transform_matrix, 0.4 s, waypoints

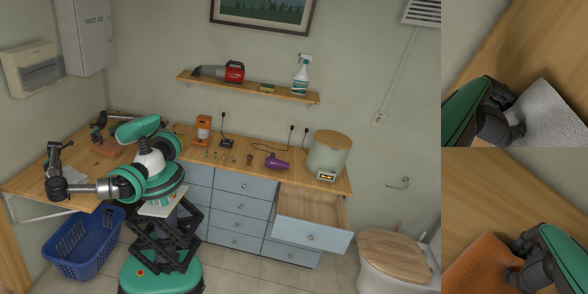R 631 -252 880, -26 0 -97, 97 -1 -26, 21, tips 15 30 123, 21 66 125, 4 67 125, -13 66 122, -27 68 109. L 611 127 880, -25 5 -97, -95 19 26, 26, tips 15 -27 124, 21 -68 125, 4 -68 125, -13 -69 122, -28 -70 109. Base. Camera -654 1154 2011, 24 -82 -52, -94 -34 10
right matrix: 0.011 0.966 -0.260 0.631 1.000 -0.010 0.004 -0.252 0.001 -0.260 -0.966 0.880; gripper: 0.021; thumb: 0.015 0.030 0.123; index: 0.021 0.066 0.125; middle: 0.004 0.067 0.125; ring: -0.013 0.066 0.122; little: -0.027 0.068 0.109
left matrix: -0.202 -0.946 -0.253 0.611 -0.979 0.195 0.054 0.127 -0.002 0.258 -0.966 0.880; gripper: 0.026; thumb: 0.015 -0.027 0.124; index: 0.021 -0.068 0.125; middle: 0.004 -0.068 0.125; ring: -0.013 -0.069 0.122; little: -0.028 -0.070 0.109
base: 0.000 0.000 0.000

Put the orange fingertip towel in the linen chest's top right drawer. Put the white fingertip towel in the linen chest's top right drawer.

right matrix: 0.011 0.966 -0.259 0.631 1.000 -0.010 0.004 -0.252 0.001 -0.259 -0.966 0.878; gripper: 0.017; thumb: 0.015 0.028 0.124; index: 0.021 0.066 0.126; middle: 0.004 0.066 0.126; ring: -0.013 0.066 0.121; little: -0.027 0.069 0.109
left matrix: -0.202 -0.946 -0.253 0.610 -0.979 0.195 0.054 0.129 -0.002 0.258 -0.966 0.878; gripper: 0.007; thumb: 0.016 -0.043 0.120; index: 0.021 -0.061 0.123; middle: 0.004 -0.064 0.124; ring: -0.013 -0.063 0.122; little: -0.028 -0.065 0.109
